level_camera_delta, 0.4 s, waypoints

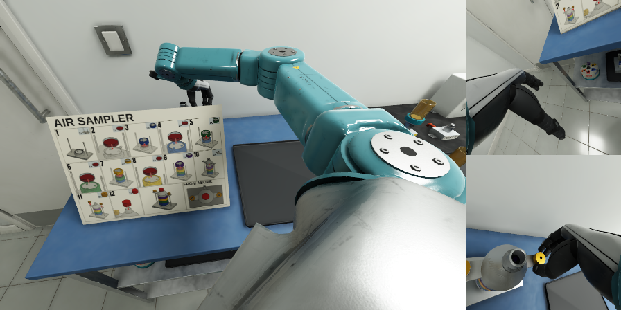R -117 364 596, 0 100 0, 54 -1 84, 28, tips 12 24 124, 20 69 126, 4 67 125. L -353 469 -57, 5 100 -4, 79 -6 -61, 96, tips 15 12 123, 21 -106 124, 4 -106 125. Base. Head -53 46. Camera 1361, 0 72 70, 100 0 0

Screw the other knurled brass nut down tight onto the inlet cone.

R500500498499398500499t503501500i501499500m500500500 L500500501500500501500 B500500500
